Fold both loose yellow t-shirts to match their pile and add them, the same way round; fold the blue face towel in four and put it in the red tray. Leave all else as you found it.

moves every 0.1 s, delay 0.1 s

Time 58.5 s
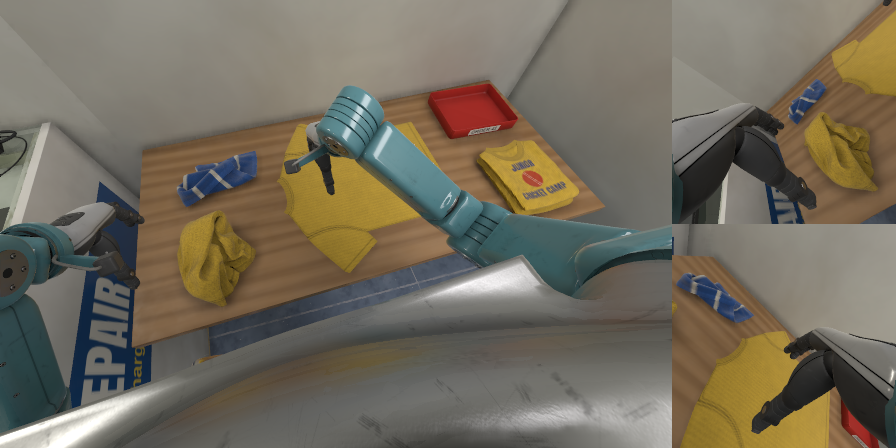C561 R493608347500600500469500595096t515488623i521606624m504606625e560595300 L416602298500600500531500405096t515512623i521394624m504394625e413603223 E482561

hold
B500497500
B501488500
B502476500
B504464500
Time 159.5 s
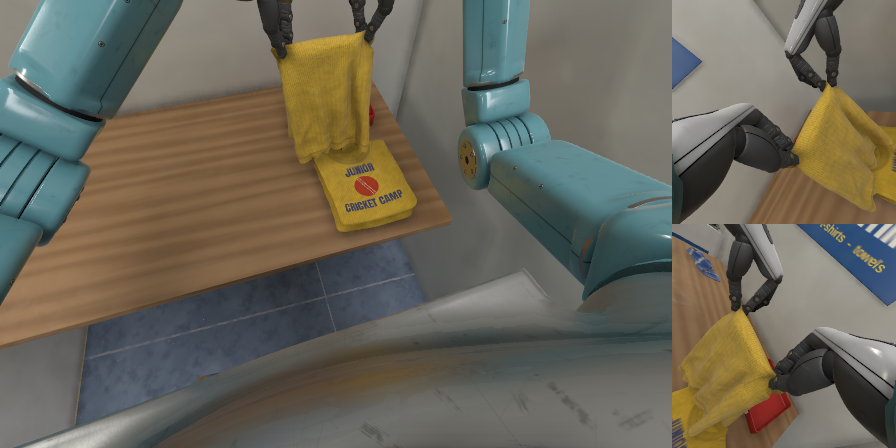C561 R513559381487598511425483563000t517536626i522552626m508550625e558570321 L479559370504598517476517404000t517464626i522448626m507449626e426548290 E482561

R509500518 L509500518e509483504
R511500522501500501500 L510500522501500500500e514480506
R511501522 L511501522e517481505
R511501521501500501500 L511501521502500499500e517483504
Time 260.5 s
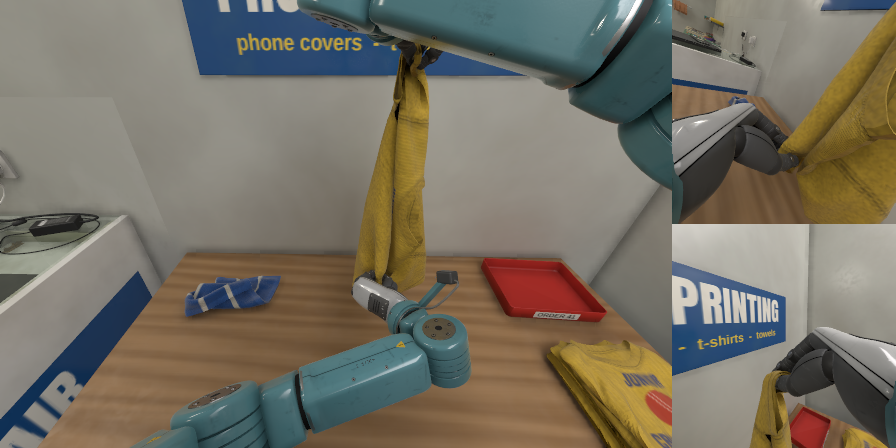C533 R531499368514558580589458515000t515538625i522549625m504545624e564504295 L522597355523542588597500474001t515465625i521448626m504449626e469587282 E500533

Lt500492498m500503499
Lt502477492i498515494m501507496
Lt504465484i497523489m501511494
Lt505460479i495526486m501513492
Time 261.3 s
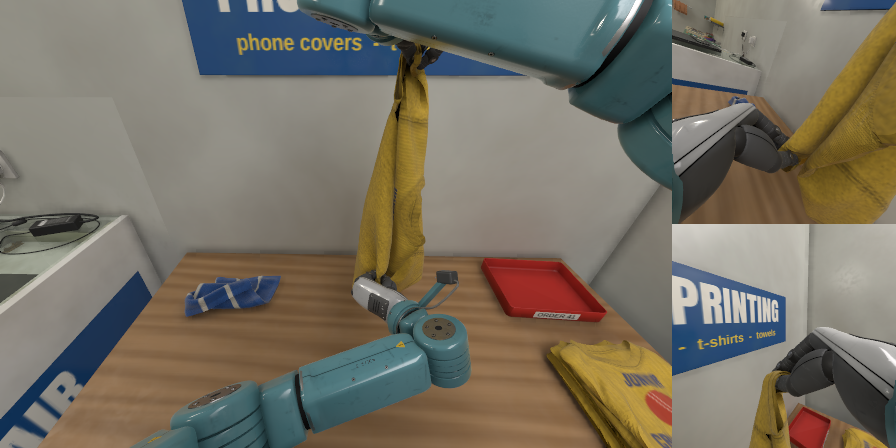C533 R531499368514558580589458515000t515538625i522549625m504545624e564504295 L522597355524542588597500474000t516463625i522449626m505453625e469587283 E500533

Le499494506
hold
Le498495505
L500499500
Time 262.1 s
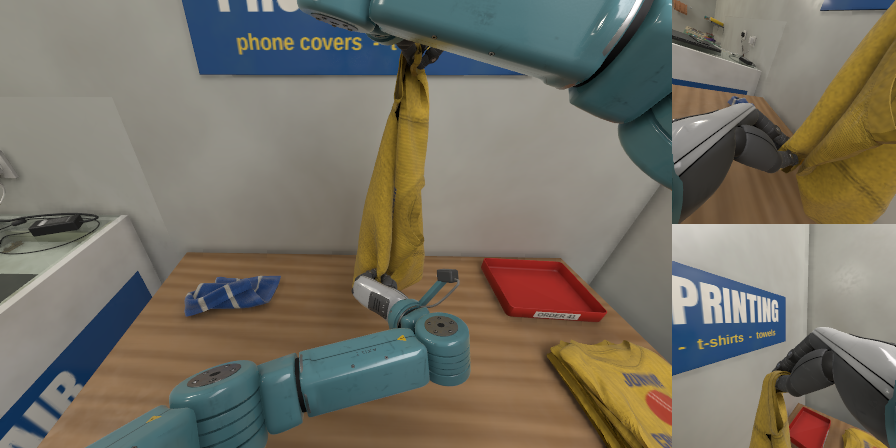C533 R531499368514558580589458515000t515538625i522549625m504545624e564504295 L522597356523542588597500474000t516463625i522449626m505453625e468583286 E500533

L501500500
Le500494505
L501500501
hold
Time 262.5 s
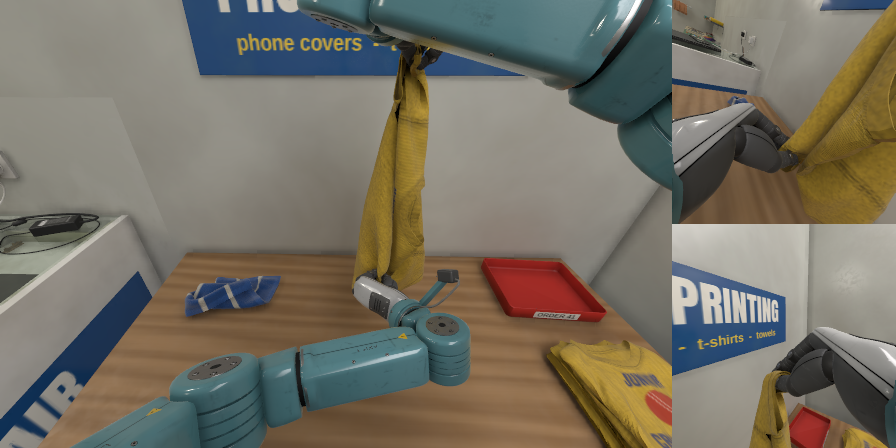C533 R531499368514558580589458515000t515538625i522549625m504545624e564504295 L523596356523542588597500474000t516463625i522449626m505453625e468580288 E500533

hold
L501500500
hold
hold
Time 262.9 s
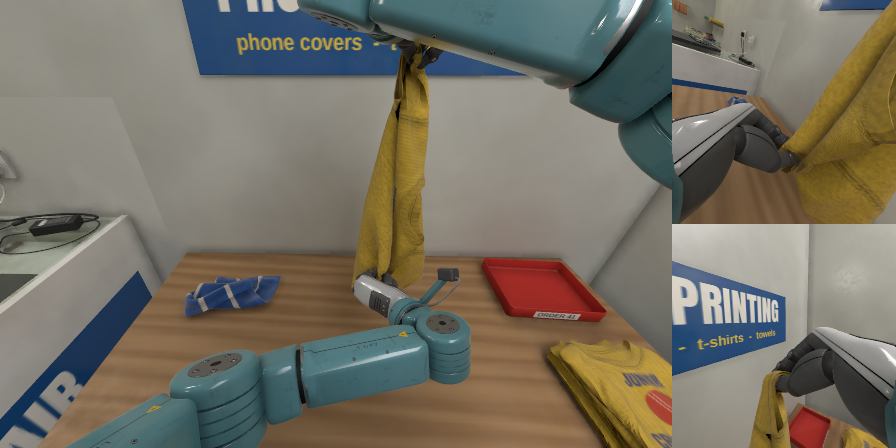C533 R531499368514558580589458515000t515538625i522549625m504545624e564504295 L523596356524542588597500474000t516463625i522449626m505453625e468580288 E500533

hold
hold
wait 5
R503499498499497500500 L494497498498503502500
R506499496498494499500e517496496 L488493496497506504500
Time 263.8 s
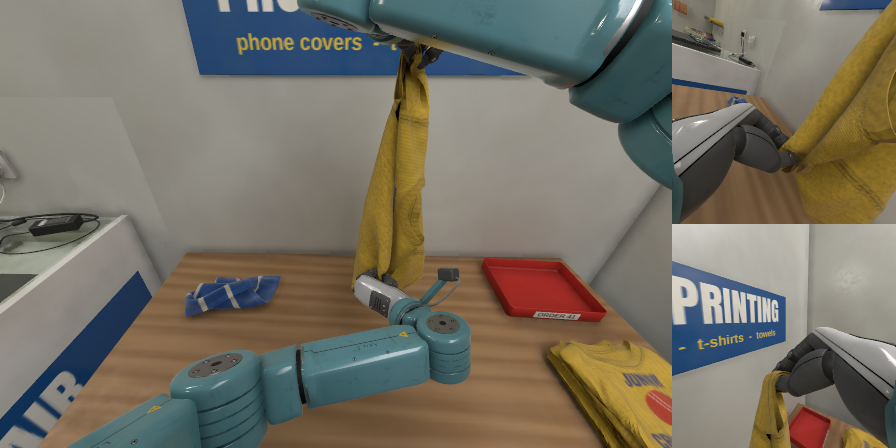C533 R531499367513558580589458517000t515538625i522549625m504545624e565504295 L522596356524543587596501472000t516463625i522449626m505453624e467581289 E500533

R507500495498492499500e522494494 L484490495496507506500
R508500495498492499500e523495494 L483489494496508506500t504461480
R509500495498491499500e524497494 L482487494496509506500
R509500495498490499500 L482487495496509507500e469490513
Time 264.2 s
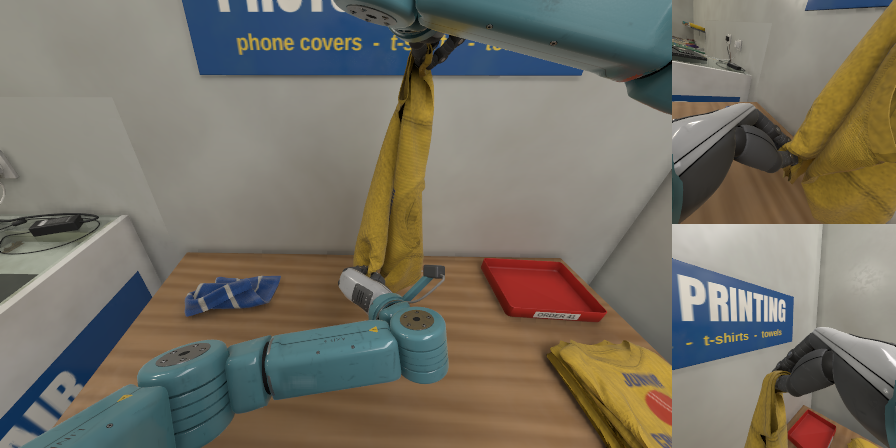C533 R534499365504561579585457529000t515538625i522549625m504545624e575502293 L515592353531550581592507461000t516463625i522449626m505453624e454581293 E500533

R509500494497490499500 L480486495495510508500e468487513
R510500494497490499500 L479483494495510508500e468487510
R509500493497489499500 L479482494495511508500e468488508
R509501493497489499500 L479481495494511508500e468485507
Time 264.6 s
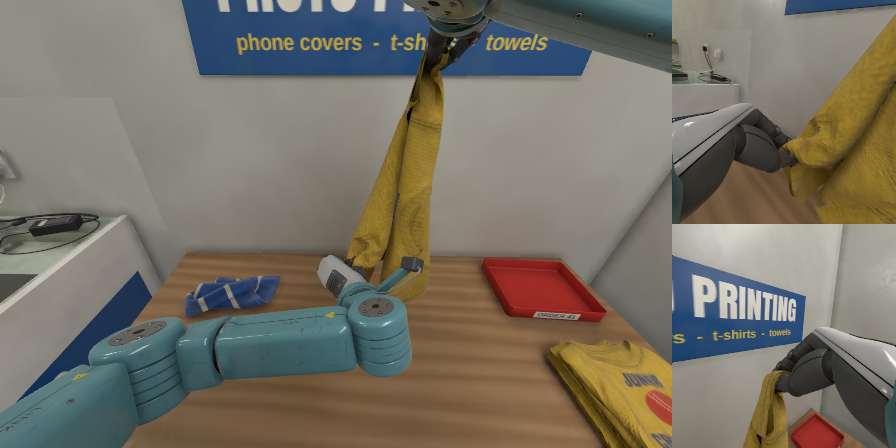C533 R538499363493564577579457543000t515538625i522549625m504545625e586503290 L507585351536560572584514447000t516463625i522449626m505453624e441575297 E500533

R510501494497489498500 L478479496494511509500e467479508
R510500494497488498500 L477477496495512509500e466477506
R510501494497488499500 L476477497494512509500e467479503
R509500493497487499500 L476476498494512509500e468479501
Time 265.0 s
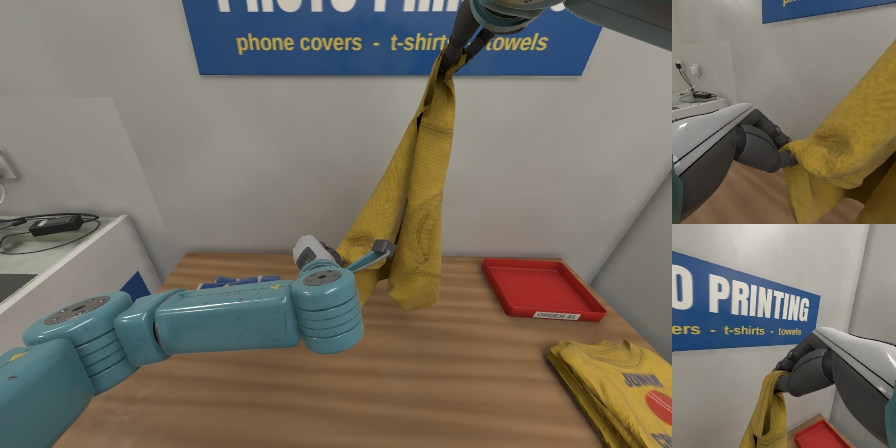C533 R541500360483567573571457556000t515538625i522549625m504545625e593505287 L498578349539569562573519434000t516463625i522449626m505453624e430569299 E500533

R508501493497487498500e523513492 L477476499495512510500
R509501493498487497500 L477475500496512510500
R509501494498487496500 L477474501498512510500
R508501493498487496500 L477473501501512510500
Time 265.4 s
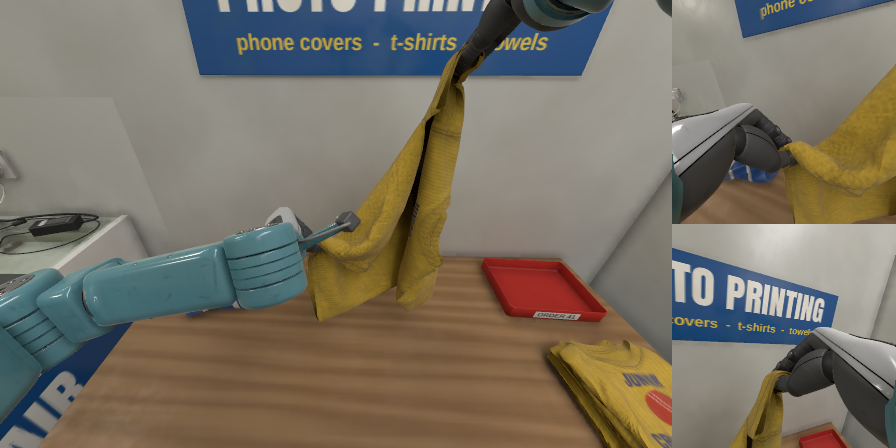C533 R544500357471570565555457571000t515538625i522549625m504545625e605511282 L487566348537579549554524420000t516463625i522449626m505453624e414557299 E500533

R507501493498487496500 L478471501502512510500
R507502494498486495500 L478471500502512510500
R507502494498487495500 L478470500502512510500e475477489
R507502494498487496500 L479470501502511510500e475476488
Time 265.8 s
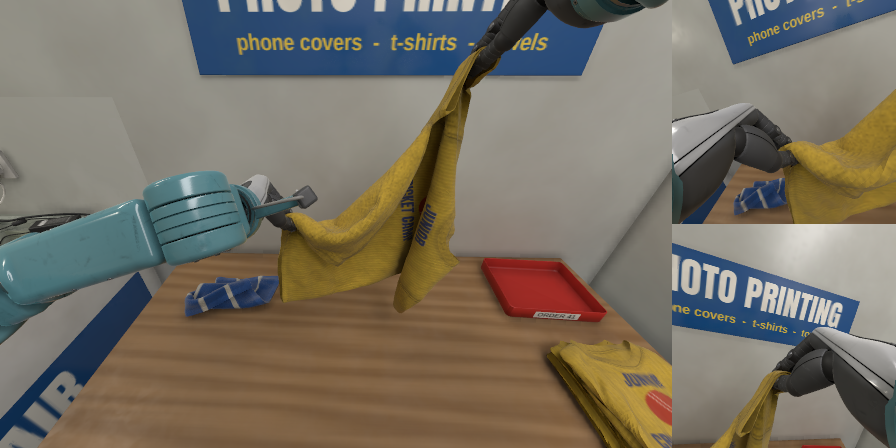C533 R547501354465574558539456581000t515538625i522549625m504545625e610513279 L479556348534582546538533413000t516463625i522449626m505454624e405551296 E500533

R506502494498488496500 L480469501502511510500e480482489
R505502495498488496500 L481470500501511509500e483487489
R504502495498488496500 L481471500501510508500
R505502494498489496500 L482471501502510508500
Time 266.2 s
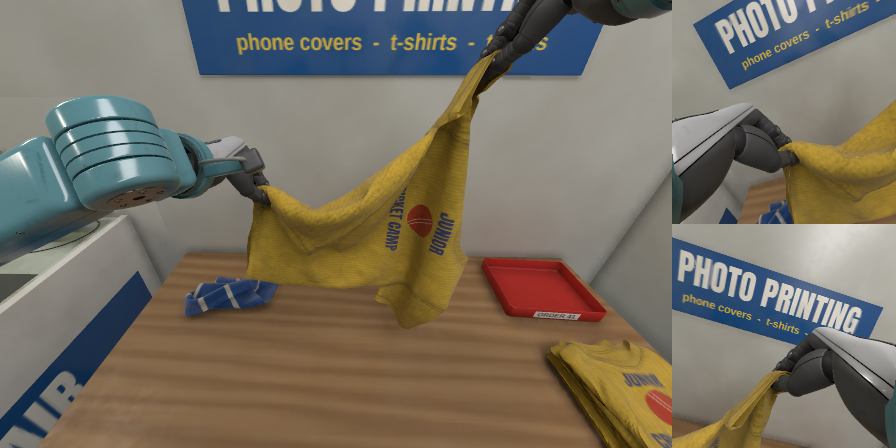C533 R549502351460578548519456588000t515538625i522549625m504546625e616517275 L469542348529586542516539409000t516462625i522449626m505454624e394542290 E500533

R505502495499490496500 L483472501502509508500
R504502496499491497500 L485473500501508508500
R503503496498491497500 L486476500501508507500
R502502496499492497500 L488479500501507506500
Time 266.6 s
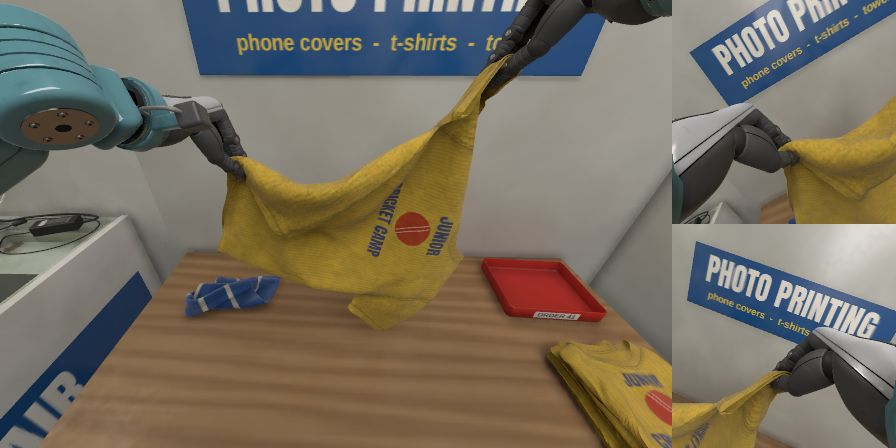C533 R551504349458581540504457590000t515538625i522549625m504546625e618519273 L463531348524588541500542409000t516462625i522449626m505454624e390536287 E500533

L492487500501504503500
R501500499
hold
hold
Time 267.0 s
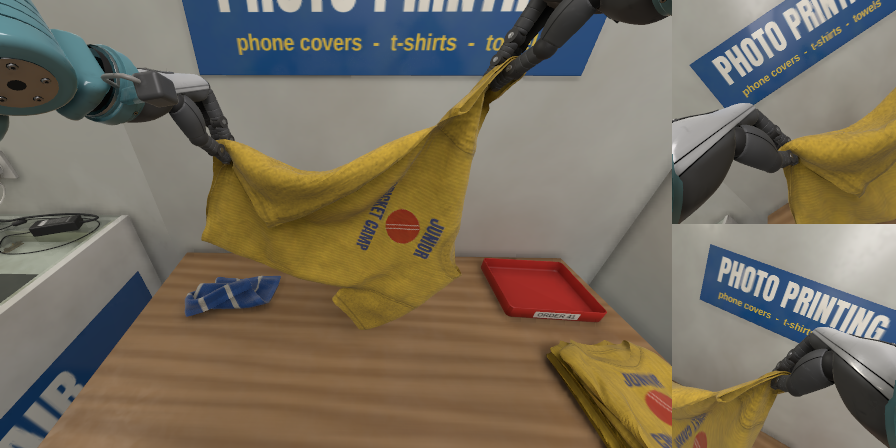C533 R551504348458582539500457590000t515538625i522549625m504546625e619520273 L460527348523588540495543410000t516462625i522449626m505454624e389535286 E500533

hold
hold
hold
hold
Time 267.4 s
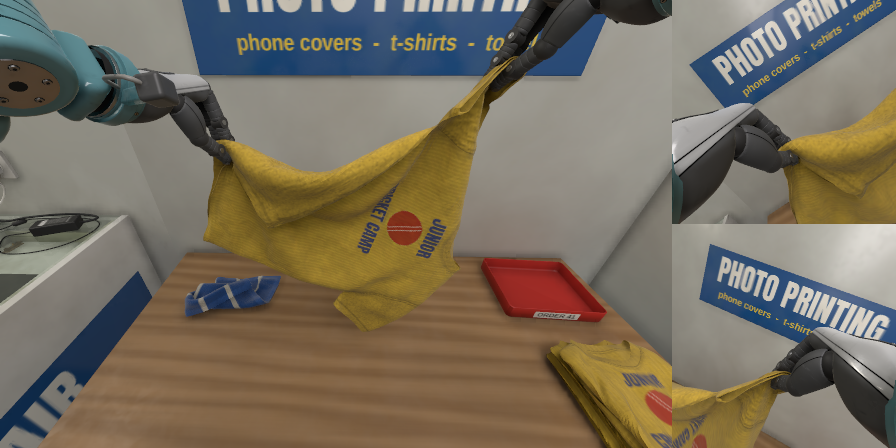C533 R551504348458582539501457590000t515538625i522549625m504546625e619520273 L461527348523588540496542410000t516462625i522449626m505454624e389535286 E500533

hold
hold
hold
hold
